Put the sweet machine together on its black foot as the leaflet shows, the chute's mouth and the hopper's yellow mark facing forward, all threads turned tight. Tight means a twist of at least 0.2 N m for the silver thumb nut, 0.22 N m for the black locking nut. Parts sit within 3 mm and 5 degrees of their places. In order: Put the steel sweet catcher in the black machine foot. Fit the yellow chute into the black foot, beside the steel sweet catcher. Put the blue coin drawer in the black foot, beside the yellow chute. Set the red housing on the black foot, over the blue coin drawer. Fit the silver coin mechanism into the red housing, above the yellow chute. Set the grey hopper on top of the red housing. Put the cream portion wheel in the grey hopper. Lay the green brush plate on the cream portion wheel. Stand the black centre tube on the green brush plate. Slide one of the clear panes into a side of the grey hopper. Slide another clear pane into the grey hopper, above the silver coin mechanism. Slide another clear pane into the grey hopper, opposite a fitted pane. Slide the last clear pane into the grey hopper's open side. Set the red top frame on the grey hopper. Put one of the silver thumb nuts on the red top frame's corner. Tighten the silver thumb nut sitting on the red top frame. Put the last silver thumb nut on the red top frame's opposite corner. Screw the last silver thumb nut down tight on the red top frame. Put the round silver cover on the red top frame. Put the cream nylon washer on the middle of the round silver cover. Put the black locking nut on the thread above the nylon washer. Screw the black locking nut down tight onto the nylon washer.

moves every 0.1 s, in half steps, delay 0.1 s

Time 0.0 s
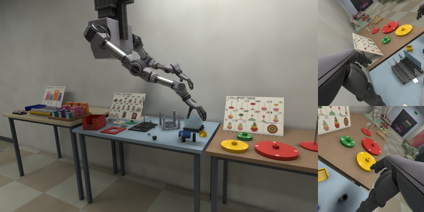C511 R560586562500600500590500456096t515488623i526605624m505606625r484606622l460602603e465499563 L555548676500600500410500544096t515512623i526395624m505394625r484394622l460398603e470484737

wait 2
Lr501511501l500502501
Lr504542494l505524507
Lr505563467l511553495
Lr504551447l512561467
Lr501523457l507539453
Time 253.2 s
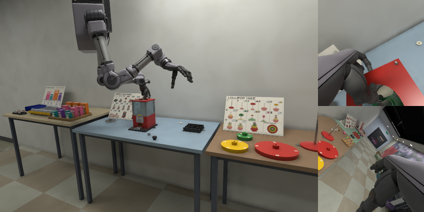C511 R531523519514592464584470455096t515488623i526605624m505606625r484606622l460602603e435516510 L467570681499598479469479407017t515476609i523432610m505455563r488457556l472460551e385519636

hold
Lt500501500i500498500
Lt500502500i500498500
Lt500505500i500495500m500500501r500500501l500500501
Lm500501505r500501505l500501504
Lt500502499m500500506r500503506l501502505
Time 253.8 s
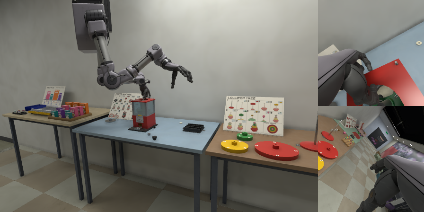C511 R531523519514592464584470455096t515488623i526605624m505606625r484606622l460602603e435516510 L467570681499598478469479407023t515480609i523428610m505455563r488457556l472460552e385519636

Lm500500506r500502507l501502506
L503490506m500500506r500501505
L508472517m500501505r500500504l500500503
L512466528
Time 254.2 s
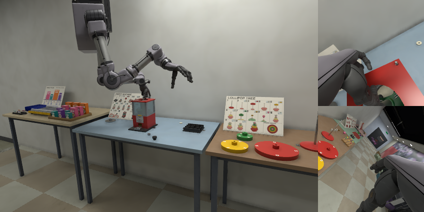C511 R531523519514592464584470455096t515488623i526605624m505606625r484606622l460602603e435516510 L468568683499598478469479407025t515481608i523426610m505456572r489460565l473462558e385519638

L516472534l500500501
L512484528m500500501
L508494513
hold
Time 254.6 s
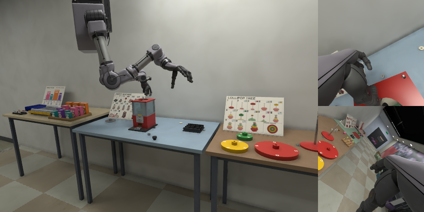C511 R531523519514592464584470455096t515488623i526605624m505606625r484606622l460602603e435516510 L470564688499598478469479407025t515481608i523426610m505456574r489460566l473462559e388518644

hold
hold
hold
Lt500502504i500496505m500500505
Lt500510512i501486513m500496523
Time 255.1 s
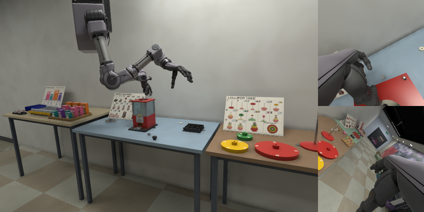C511 R531523519514592464584470455096t515488623i526605624m505606625r484606622l460602603e435516510 L471564688499598478469479407027t515482611i523424613m505457577r489460566l473462559e388518643

Lt500522515i502475514m500472544
Lt500527510i502475508m500449544
Li501486502m500443526
Lm500468507
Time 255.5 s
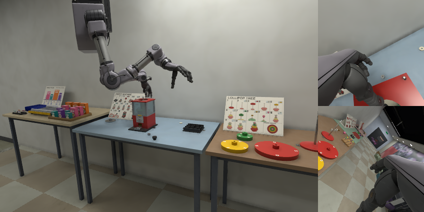C511 R531523519514592464584470455096t515488623i526605624m505606625r484606622l460602603e435516510 L471564688499598478469479407090t515508624i526396625m505411626r489460566l473462559e388518643

Lt500504499i500498499m500483499
hold
Lm500495500
Li500499500
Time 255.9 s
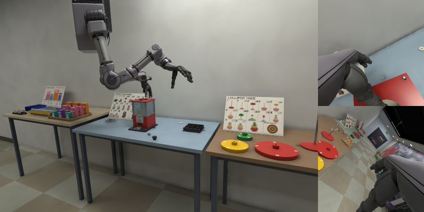C511 R531523519514592464584470455096t515488623i526605624m505606625r484606622l460602603e435516510 L471564688499598478469479407096t515512623i526395624m505394625r489460566l473462559e388518643

hold
hold
B506501500
B519502500
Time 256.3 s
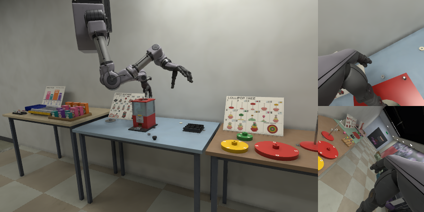C511 R531524519514592464584470455096t515488623i526605624m505606625r484606622l460602603e436516511 L471564688498598478469479407096t515512623i526394624m505394625r489460566l473462559e389518644

B534503499
B547504499
B554506499
B555506500
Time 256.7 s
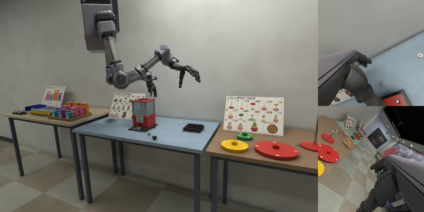C511 R548523525514592464584469454096t515488623i526605624m505606625r484606622l460602603e453516516 L488564694499598478469479407096t515512623i526394624m505394625r489460566l473462559e405518650

B549505500
B536504500
B520502499
hold
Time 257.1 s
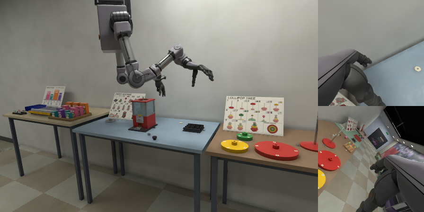C511 R564523531514592464583470454096t515488623i526605624m505606625r484606622l460602603e468516522 L504564700499598478469479407096t515512623i526394624m505394625r489460566l473462559e421518655

hold
hold
hold
hold
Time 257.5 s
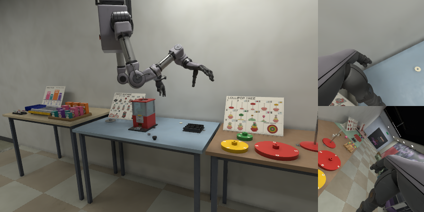C511 R563523530514592464584470454096t515488623i526605624m505606625r484606622l460602603e468516522 L503564699499598478469479407096t515512623i526394624m505394625r489460566l473462559e421518655

hold
L488514502502520498500t500493502i500502501m500502500
L473530504506542499500t500490502i500505501m500505500
L457542504508556499500t500487501i499508501m500508500
L453544504508562497500t500488500i499509500m500510500
